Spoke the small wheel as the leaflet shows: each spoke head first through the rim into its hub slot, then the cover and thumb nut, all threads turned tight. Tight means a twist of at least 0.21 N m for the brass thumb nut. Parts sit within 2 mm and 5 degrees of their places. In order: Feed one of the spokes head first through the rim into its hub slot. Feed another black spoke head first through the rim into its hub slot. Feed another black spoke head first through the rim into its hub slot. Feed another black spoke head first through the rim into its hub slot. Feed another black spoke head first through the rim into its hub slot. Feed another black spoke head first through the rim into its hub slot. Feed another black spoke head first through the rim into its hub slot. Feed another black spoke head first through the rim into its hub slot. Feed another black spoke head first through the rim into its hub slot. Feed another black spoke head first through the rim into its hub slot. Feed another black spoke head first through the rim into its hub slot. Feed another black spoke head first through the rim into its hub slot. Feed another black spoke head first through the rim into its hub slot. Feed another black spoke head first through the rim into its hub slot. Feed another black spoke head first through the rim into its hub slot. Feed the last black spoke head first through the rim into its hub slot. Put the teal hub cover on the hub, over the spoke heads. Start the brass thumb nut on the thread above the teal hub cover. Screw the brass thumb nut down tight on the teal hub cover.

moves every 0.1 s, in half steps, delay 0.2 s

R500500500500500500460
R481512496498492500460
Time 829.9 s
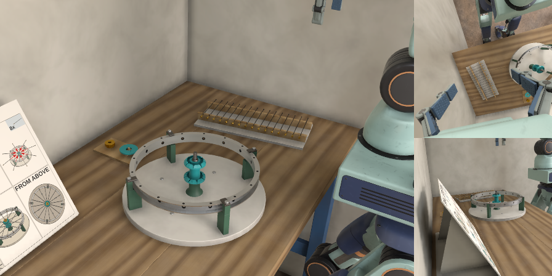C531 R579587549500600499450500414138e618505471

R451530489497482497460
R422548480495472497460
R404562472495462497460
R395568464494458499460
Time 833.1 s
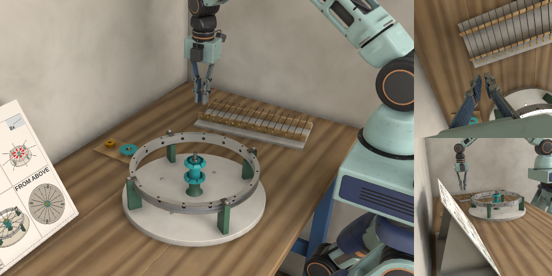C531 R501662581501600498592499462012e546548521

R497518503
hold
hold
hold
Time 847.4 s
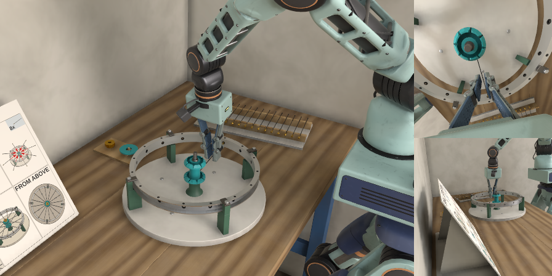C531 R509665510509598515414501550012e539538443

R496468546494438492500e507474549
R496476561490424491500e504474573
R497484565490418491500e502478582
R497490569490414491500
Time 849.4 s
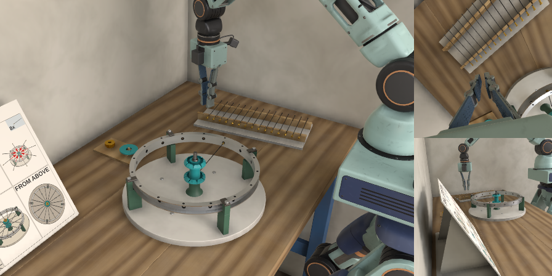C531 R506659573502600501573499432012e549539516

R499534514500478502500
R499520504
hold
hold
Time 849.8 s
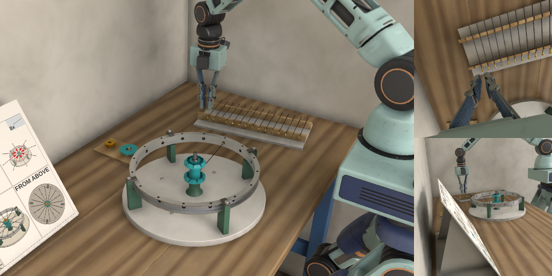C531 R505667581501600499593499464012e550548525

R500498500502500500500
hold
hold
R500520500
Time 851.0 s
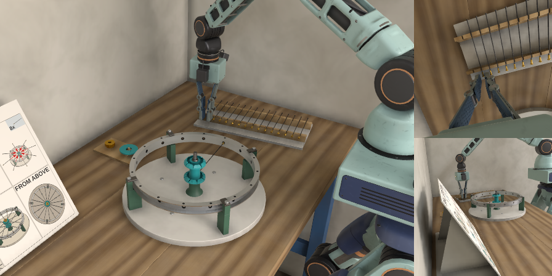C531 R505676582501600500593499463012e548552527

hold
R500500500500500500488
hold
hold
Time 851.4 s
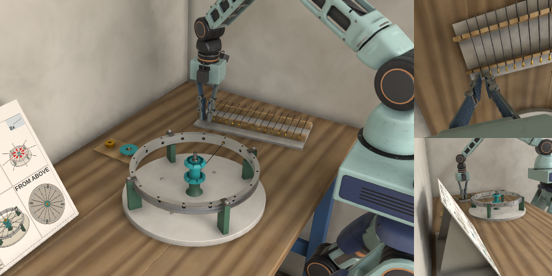C531 R505676581500600500593500463011e548552527

hold
hold
hold
hold
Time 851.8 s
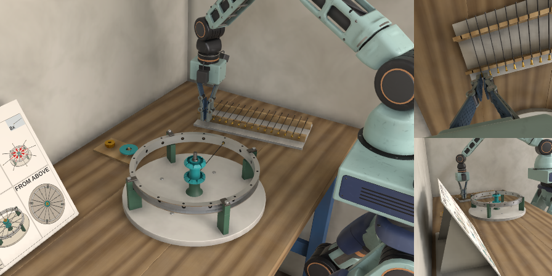C531 R505676581500600500593500463005e548552527

hold
R502492500
R500482500500502500500
R497462497502514500500
R489444493504532501500
R478442489505558503500
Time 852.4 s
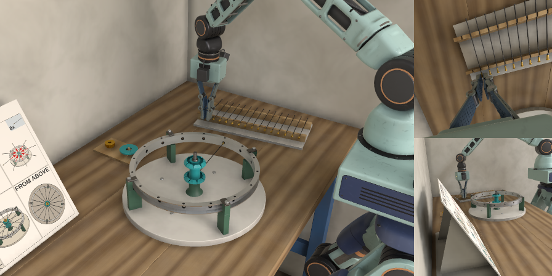C531 R505674581500600500592500461005e549549526

R469448485507578504500
R465456484509588506500
R465460484508590508500e471484440
R467464484508588512500e471488440
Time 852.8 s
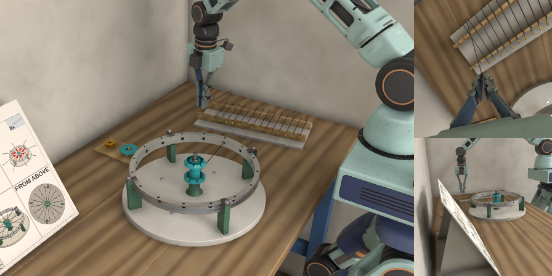C531 R500661579499600506564505423005e545543515

R467466482508588512500
R467468484507588514500
R465468484509590516500
R467472482508588518500
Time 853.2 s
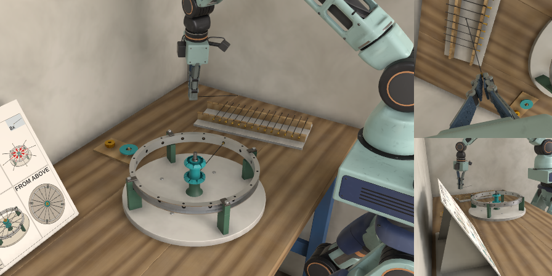C531 R493653575497599514500514401005e539540502

R466474480505588522500
R468478480505586522500
R470482479505586524500
R472494471505580524500e477514439
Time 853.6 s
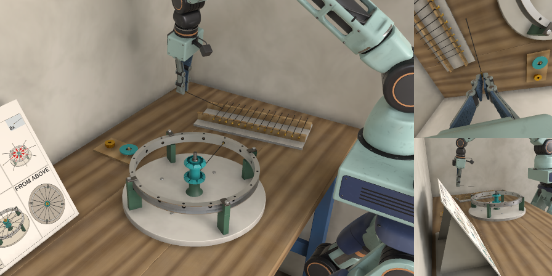C531 R486648571495598521443515419005e536540493

R478508468503570521500e476518441
R488520473503544513500
R498526481501518506500
R500518490
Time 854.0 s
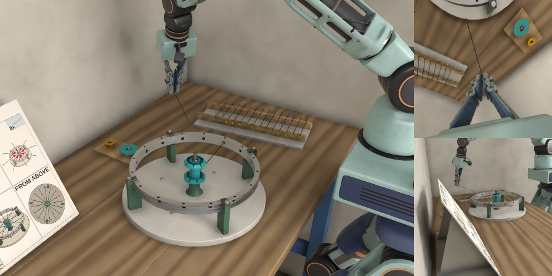C531 R480647565493595529405502470005e530544479

hold
hold
R500500500
hold
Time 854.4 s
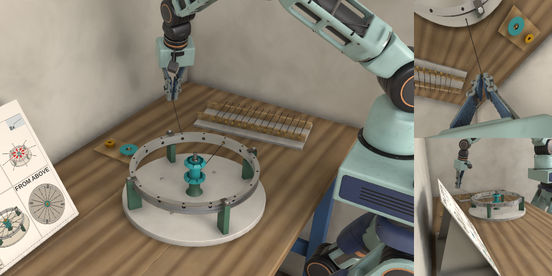C531 R480650563493595529403501474005e530544478

R502502492
R503506486
R504506482
R506506481
R506506481
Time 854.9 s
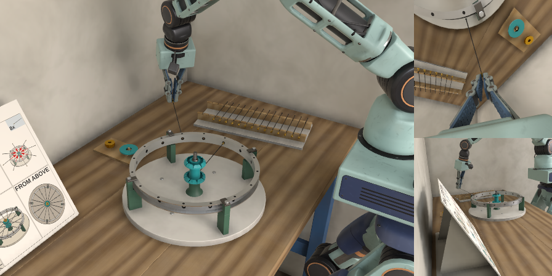C531 R480651561493595530403501474005e530543477

R504506484
hold
hold
R502500500
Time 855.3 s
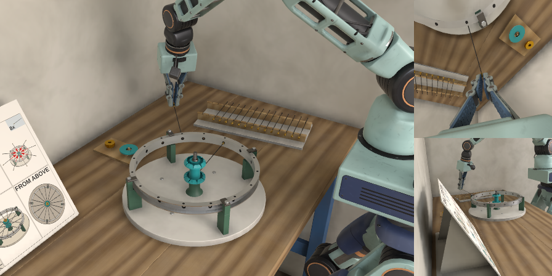C531 R481652557493595530403501474005e531542474

hold
R501500496502500500500
R505500479508500502500
R510500457514500503500
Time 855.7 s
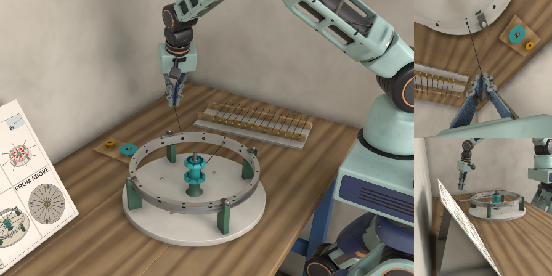C531 R481652557493595530403501474005e531542474

R515502436521500505500
R519510426525500506500
R519518424525502506500
R518524430526502504500
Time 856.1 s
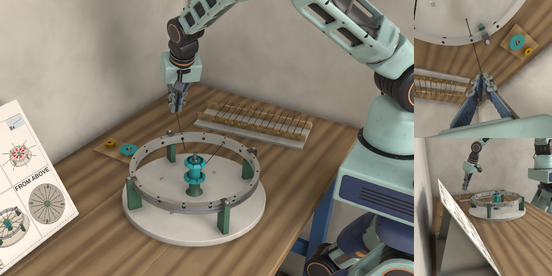C531 R484653544488590543404500474005e534539456

R513524443522500503500
R509518461516500504500
R506510483
hold
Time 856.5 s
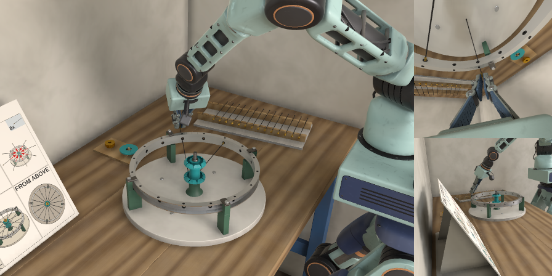C531 R488657532486581557403501474005e536547435

hold
R500502498
hold
hold
R500500500500500500510
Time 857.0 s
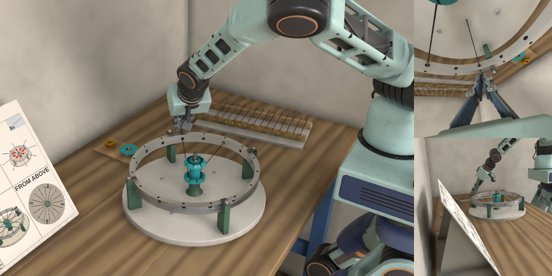C531 R488658531486581557403501475005e537548434

R500500500500500500507
hold
hold
R503492488
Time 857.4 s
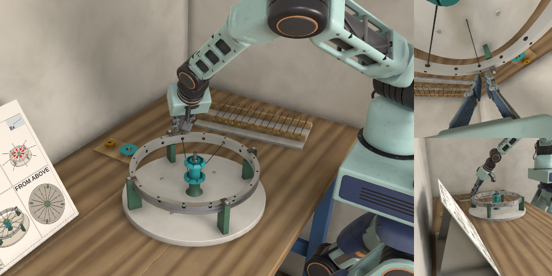C531 R488658531486581557403501475013e537548434

R507480471502500500500
R512484456
R514506448504500501500
R513530454
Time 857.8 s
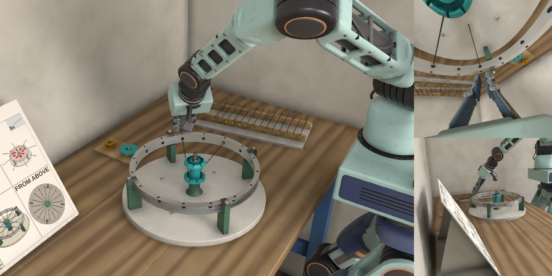C531 R489655527485580558403501474013e539547430

R509544459502502500500
R504548481502502500500
R500550502502500500500
R497534514
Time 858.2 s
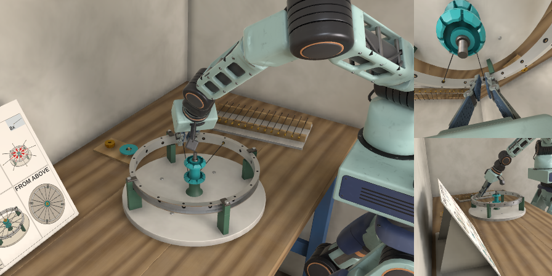C531 R491664517485579560403501475013e542554420

R498516508
R500502500
hold
hold
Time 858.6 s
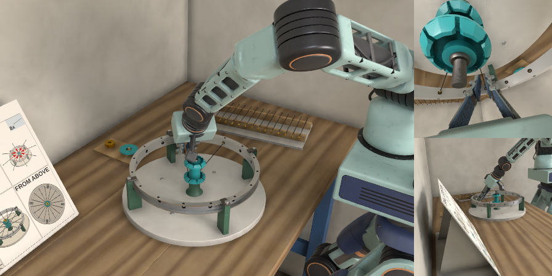C531 R491668519485579560403501475013e539557421

R500500500500500500487
hold
hold
hold
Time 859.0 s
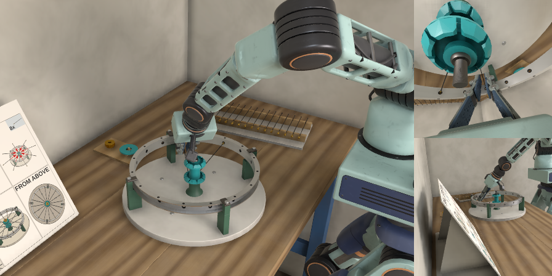C531 R491668519485579560403501475003e539556421

hold
hold
hold
hold
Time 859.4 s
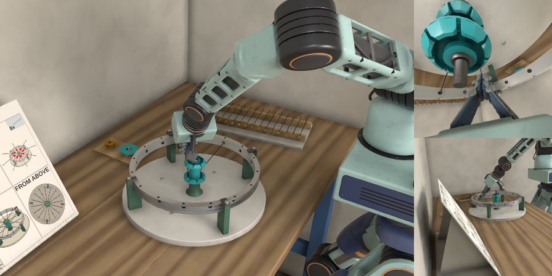C531 R491668519485579560403501475000e539556422

R500500500494500499500
R500498500488500497500
R500494498481500496500
R500492498475500494500
R500492498469500493500
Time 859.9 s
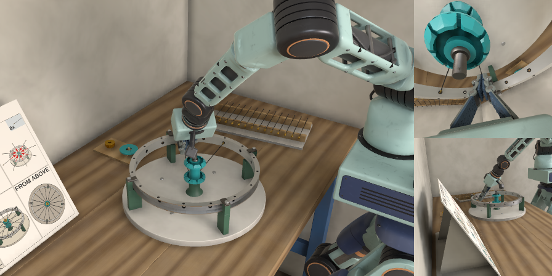C531 R491668519486582555403501475000e538553425

R500490498465500490500e498448592
R500488500465500490500e498460590
R500488500465500492500e498468588
R500490500467500492500
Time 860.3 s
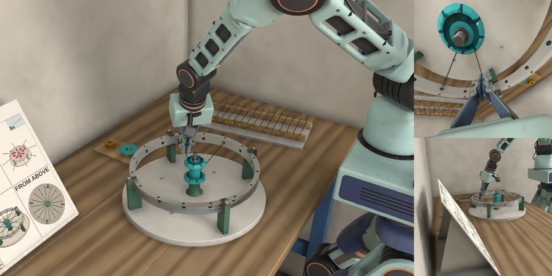C531 R491666518493595531403501475000e537539448

R501492496469500493500
R502494490479500495500
R504496484488500497500
R504500481
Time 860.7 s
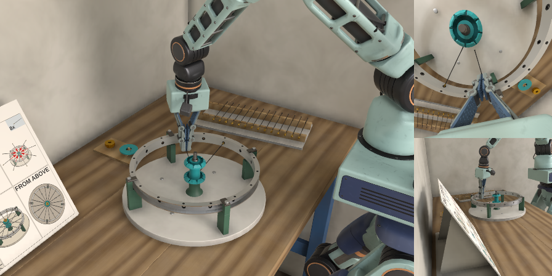C531 R491664518498599512403501475000e537536460

R504502482
R504504484502500500500
R505504487506500501500
R504506493510500502500
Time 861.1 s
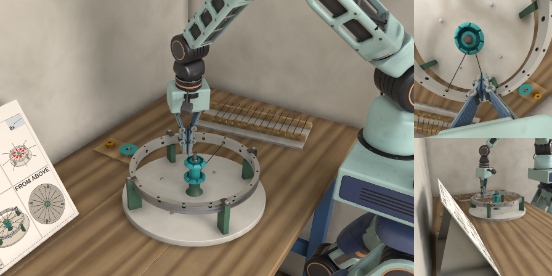C531 R492664513498600509403501475000e538535460

R501508496512500503500
R500506498508500502500
hold
hold
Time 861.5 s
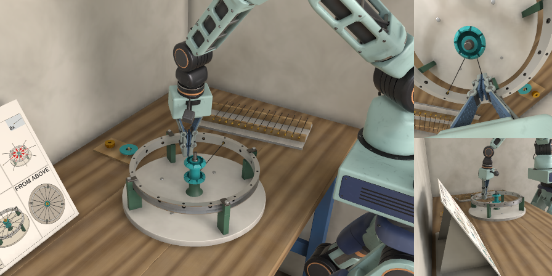C531 R493665513496599516403501475000e538535455

R500502498500500500510
R500502498500500500506
R500500500
hold
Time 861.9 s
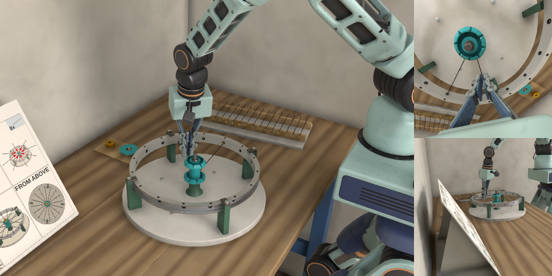C531 R493665512496599516403500475016e538535455

R500496500
R502484500500498500500
R505472507500490498500
R510464529499468494500
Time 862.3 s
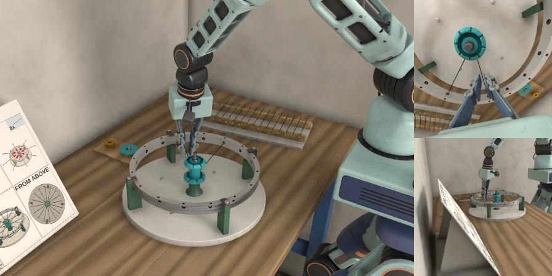C531 R493664512496599516403500474012e539534455

R514464555498444489500
R518472574497428487500
R520482584497420487500
R519488586496418489500e510492584
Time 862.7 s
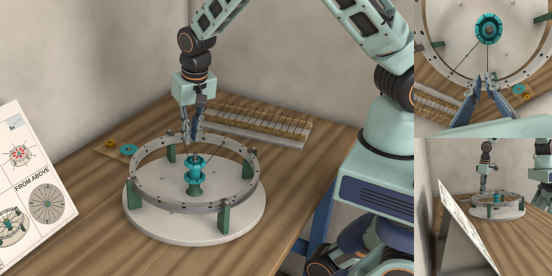C531 R496657523497599514420506440012e543528466

R520492584496416489500
R519496578496416491500
R521498581498416491500
R521502579498418491500
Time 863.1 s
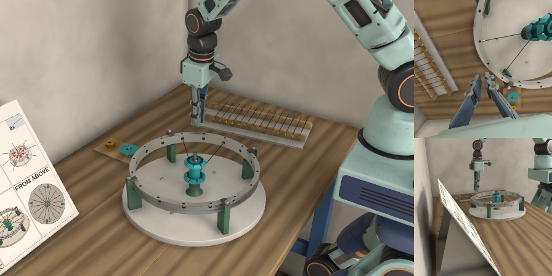C531 R500655541498600509473508404012e545528485

R520506576497416493500
R520510576497416495500
R520512574495416495500
R518514574495416495500e513530569
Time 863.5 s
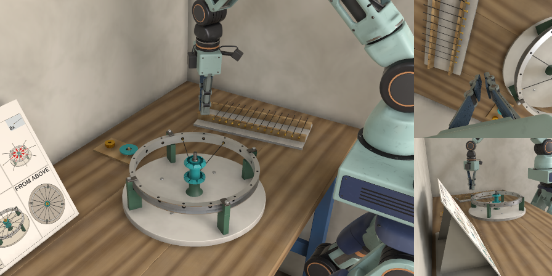C531 R505656559499600505536505407012e549531503

R520520574497418497500
R517530568496424499500
R515536559498434500500
R510538537500458500500
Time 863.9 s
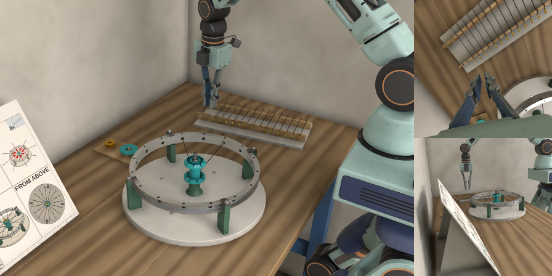C531 R508659573500600501580500439012e551536515

R503534513500482500500
R500520502
hold
hold
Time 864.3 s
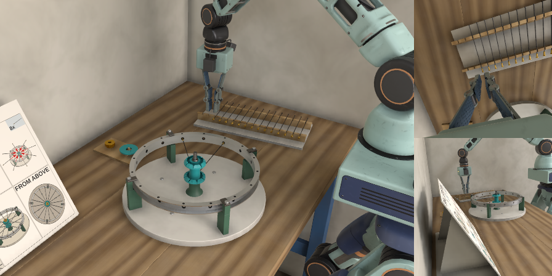C531 R510667579501600499593499463012e553544525

hold
R500516500
R500532500
R500536500
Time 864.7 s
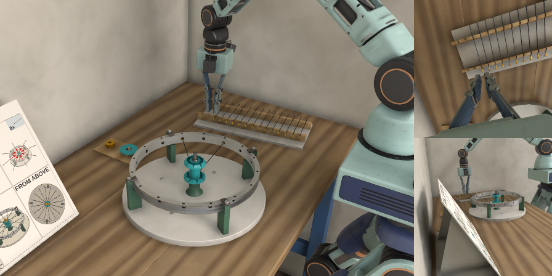C531 R510669580501600500593499463012e552545525

R500528502
R502520500
R502516498
R502508500
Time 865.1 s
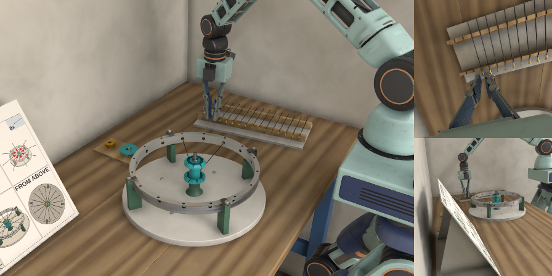C531 R510675580501600500593499463012e551548527

R500502500
R500500500
hold
R500500500500500500488
hold
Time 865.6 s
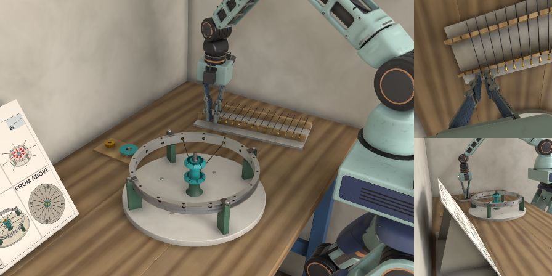C531 R510676580501600500593499463012e551549528

hold
hold
hold
hold
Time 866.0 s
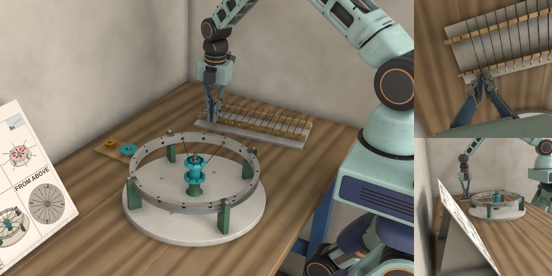C531 R510676580501600500593499463005e551549528

hold
hold
R500494500
R498484498
R487464493502508500500
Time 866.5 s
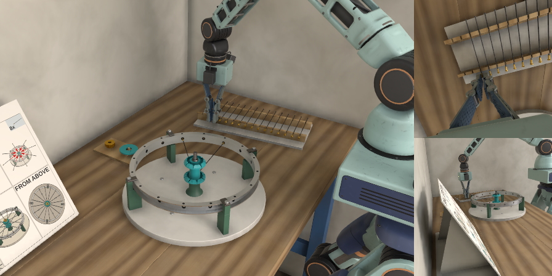C531 R510676580501600500593499463005e551549527

R471448485502518502500
R440444466501534506500
R411450451502550509500
R396456443504558511500e456486433
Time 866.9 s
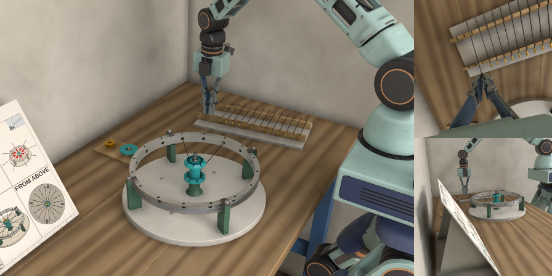C531 R503666576498600501586502450005e550543522

R391458440503562513500
R390460442501564513500
R392464443499562514500
R391466438498564516500
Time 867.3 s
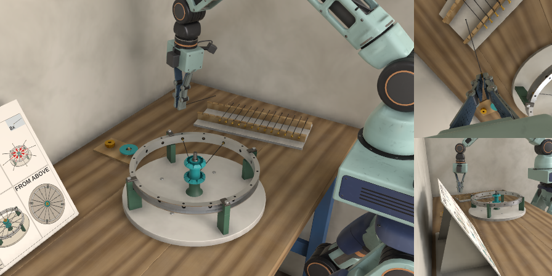C531 R483657564492599506559509420005e543541510

R391468438496564518500
R391470436496564519500
R395474437494564519500
R395474429491568521500
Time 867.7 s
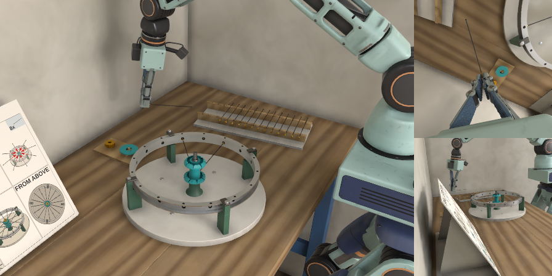C531 R459650551484598510513512402005e534544498

R404480427491566521500
R433500433492554517500
R461516444493542513500
R487524466496524507500
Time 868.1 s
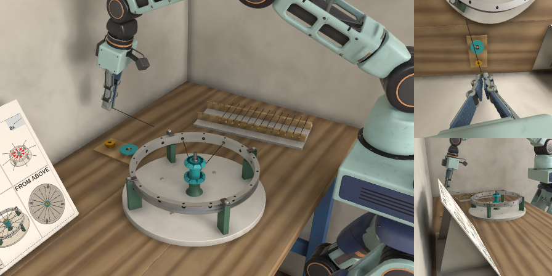C531 R437645535476596514464505407005e527550485

R503522486499508504500e496502481
R505512495
hold
hold
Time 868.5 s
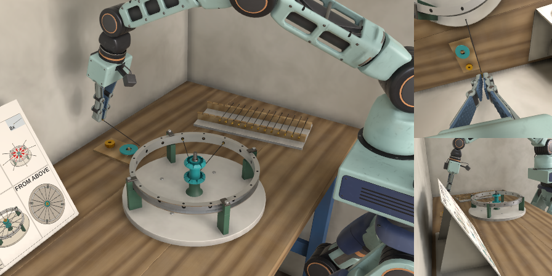C531 R435650529474595516450501414005e525552478

hold
R507504497
R512506492
R515506489
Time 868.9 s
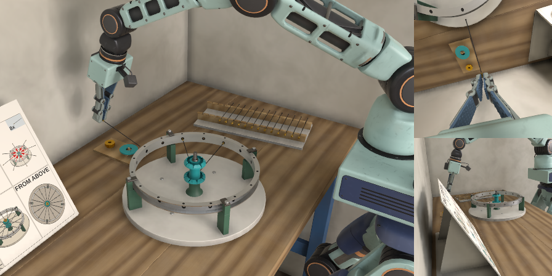C531 R435650529474595516450501414005e525552477

R517506489
R516504491
R514504493
R507504495
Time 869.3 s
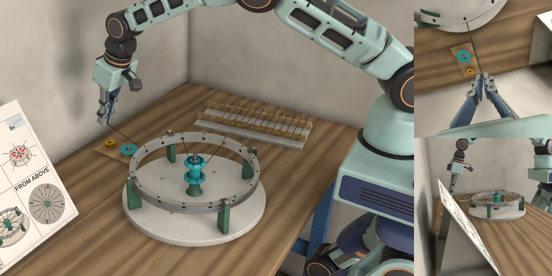C531 R439651526474595516450501413005e527549475

hold
hold
hold
R519500488503502507500
R540500476507502514500
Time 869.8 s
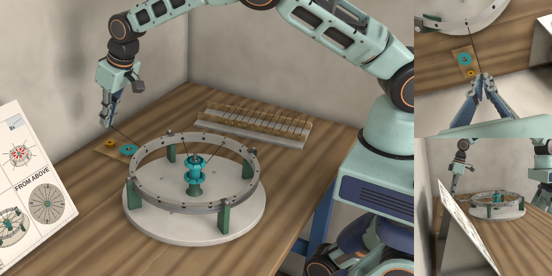C531 R440652526474595516450501414005e527548475

R557502466510500519500
R564510461512500519500
R566520462514500520500
R564524461514500520500
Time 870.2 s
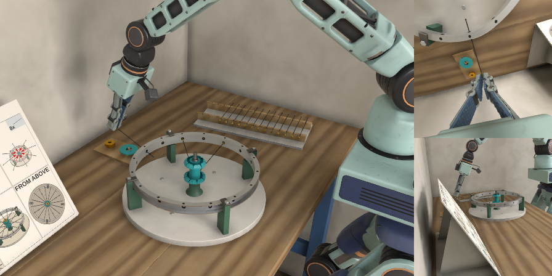C531 R449653520463590521449500414005e536535469

R552522471511500517500
R535518483508500512500
R516512491
hold
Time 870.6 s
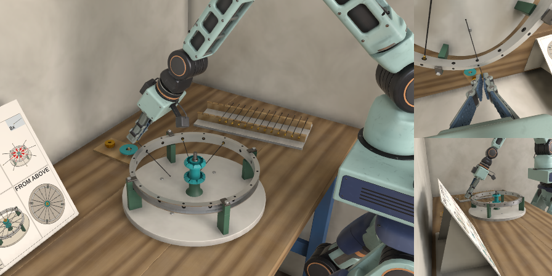C531 R460657513451582529449500414005e542529469

R500500500
hold
R500500500500500502510
R500500500500500502507
